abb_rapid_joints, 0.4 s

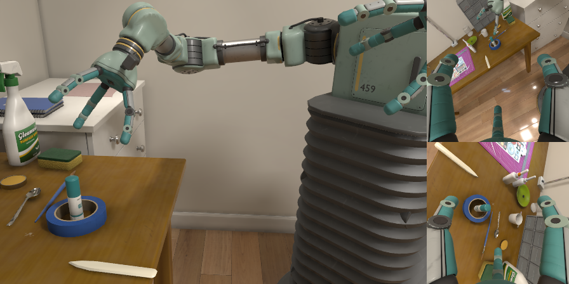R joints 73 55 -55 97 -140 83 -120, 655 -326 199, 69 16 -71, 54 -76 36, 142, tips 0 -82 147, 71 41 147, -71 41 146. L joints 82 44 -35 142 -123 99 -76, 392 78 341, 48 -68 -55, -80 -60 4, 142, tips 0 82 147, 71 -41 147, -71 -41 147. Torso joints 244. Camera 925 334 417, -63 -69 -36, -74 67 1
T_ROB_R: MoveAbsJ [73.4,54.7,-55.5,97.2,-140.0,83.5,-119.7], vmax, fine, tool0;
T_ROB_R: g_MoveTo 142.1;
T_ROB_R: Set_thumb [0.0,-82.0,146.7];
T_ROB_R: Set_index [71.5,40.8,146.6];
T_ROB_R: Set_middle [-71.0,41.4,146.2];
T_ROB_L: MoveAbsJ [81.9,44.4,-35.3,141.8,-122.9,98.9,-75.9], vmax, fine, tool0;
T_ROB_L: g_MoveTo 142.1;
T_ROB_L: Set_thumb [0.0,82.0,146.6];
T_ROB_L: Set_index [71.1,-41.1,146.5];
T_ROB_L: Set_middle [-71.1,-41.0,146.5];
Set_torso [244.5];

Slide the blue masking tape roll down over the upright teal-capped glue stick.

T_ROB_R: MoveAbsJ [74.8,56.2,-55.4,99.4,-139.2,85.5,-119.7], vmax, fine, tool0;
T_ROB_R: Set_thumb [0.0,-81.9,146.8];
T_ROB_R: Set_index [70.8,40.9,146.0];
T_ROB_R: Set_middle [-70.9,41.4,146.3];
